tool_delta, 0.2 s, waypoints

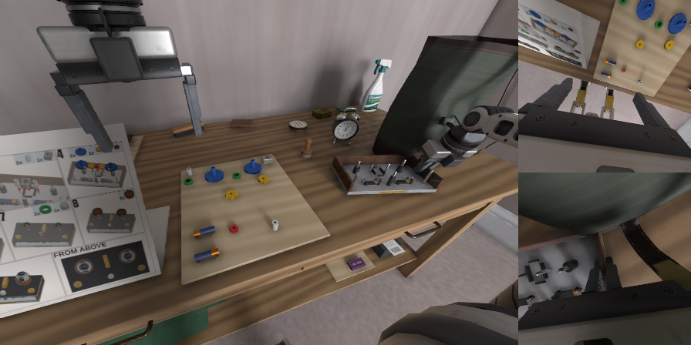R 527 366 479, 0 94 33, 100 -1 3, 8. L -152 119 243, 0 100 0, 91 0 41, 110. Base. Head -24 38. Camera 1177, 0 62 79, 100 0 0

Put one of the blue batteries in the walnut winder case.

R494499486500502503492 L499498499500500500500 B500500500 E502500
